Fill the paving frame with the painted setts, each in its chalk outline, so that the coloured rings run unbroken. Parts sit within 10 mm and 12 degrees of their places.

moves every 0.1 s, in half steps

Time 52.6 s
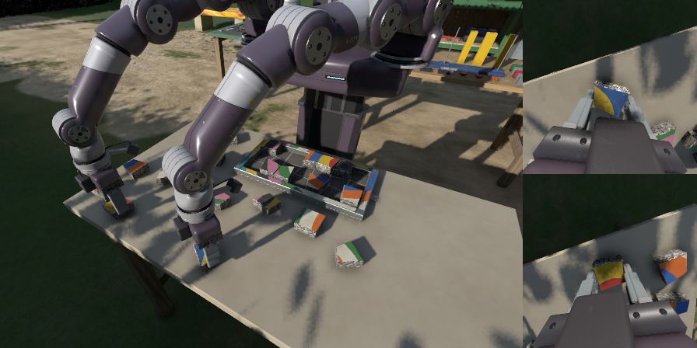C540 R409624362501600500422501562048e447522401 L474624327500600500446500584057e519524361

R538440505501488502500 L538442496500498500500
R570448506500480500500 L568450493500492500500
R599464506500470500500 L597464488502488499500
R617478506502462499500 L615478485502486499500
R629490507502458499500 L624490485500484500500
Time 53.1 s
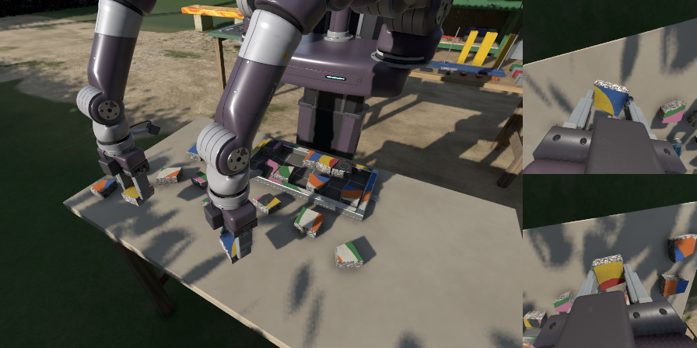C540 R429613363499600500410499543048e456501398 L493613325499600500440500580057e526502355

R633496507501458497500 L628496488499484498500
R634498509501458497500 L630498491501484497500
R634498509501456497500 L631498498501484497500
R634498509499456498500 L631500499499484498500
R631498508499458498500e577480475 L631500504500484500500e537490479
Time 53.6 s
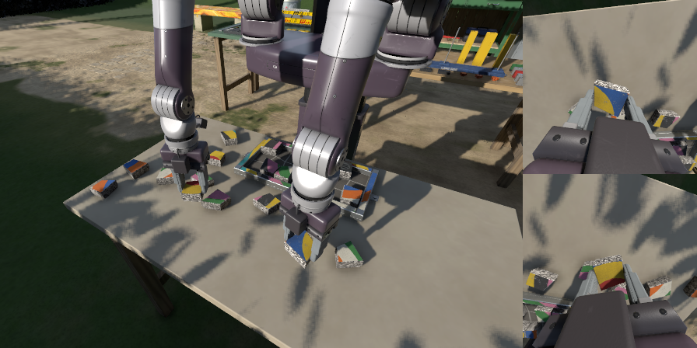C540 R464613366499600500400499505048e476492393 L528613323500600500429500570057e542491346

R631498508502458499500 L631498511502484499500
R631498508501456497500 L631498517502484499500
R634500509501456497500 L632500524499484498500
R632498510499458498500 L633500530499484498500
R632498510499458498500 L631498535500484500500
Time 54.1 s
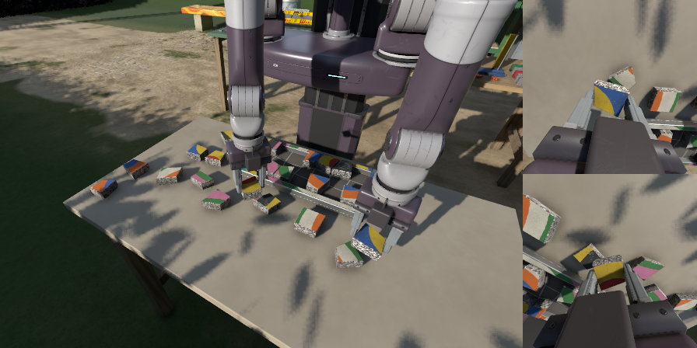C540 R499613368499600500406499466048e500489389 L563613329500600500419500559057e565486338

R632498510501456497500e555500502 L631498540502484499500e611498481
R631498508501456497500e596506508 L632498541502484499500e563500491
R631500508500456500500e557504507 L631500549501484497500e628504501
R631502511500458500500e595512515 L634502554500484500500e580504505
R627504508500460500500e553506507 L628504555500484500500e638508525
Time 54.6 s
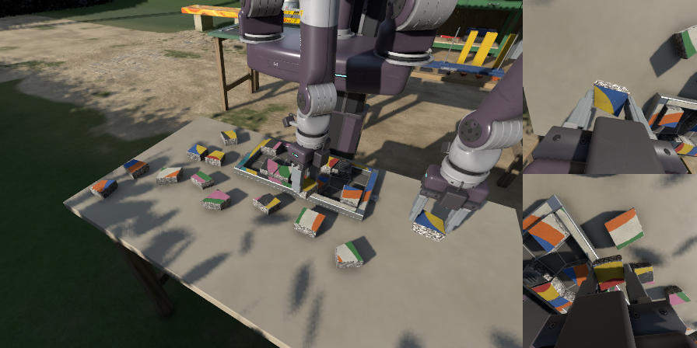C540 R535613370499600500427500432048e526490392 L598613340500600500411500546057e598486337

R618506508499462498500e579520519 L621504554500486500500e582506517
R597506507499468498500 L597506546500488500500e605512541
R568508506499476498500 L571508534498492501500e580512536
R542506504499486498500 L542506522499494498500e546510522
L515502508e517508507
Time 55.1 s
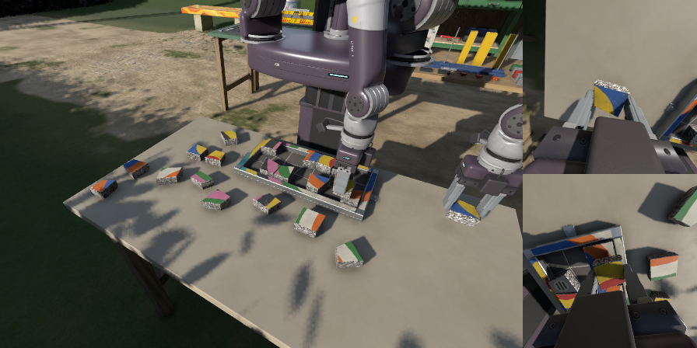C540 R558615372500600500447500415048e540495396 L621615351499600500407500537057e623488346

hold
L500498500
hold
hold
hold
